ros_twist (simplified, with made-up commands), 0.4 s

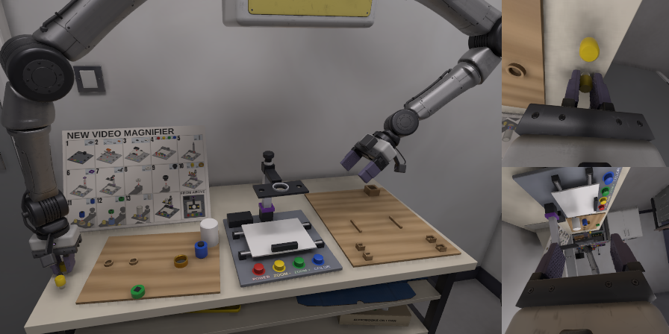R -35 -196 231, -4 71 -70, -100 -4 2, 76. L 6 592 28, 0 0 -100, 3 100 0, 20. Base. Camera -713 288 584, 88 -24 -41, -25 -97 1

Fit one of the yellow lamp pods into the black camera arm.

right_twist: {linear: {x: 0.000, y: 0.000, z: 0.000}, angular: {x: 0.00, y: 0.00, z: 0.00}}
right_gripper: {position: 0.076}
left_twist: {linear: {x: -0.003, y: -0.044, z: 0.052}, angular: {x: 0.00, y: 0.00, z: 0.00}}
left_gripper: {position: 0.015}
cmd_vel: {linear: {x: 0.000, y: 0.000}, angular: {z: 0.000}}
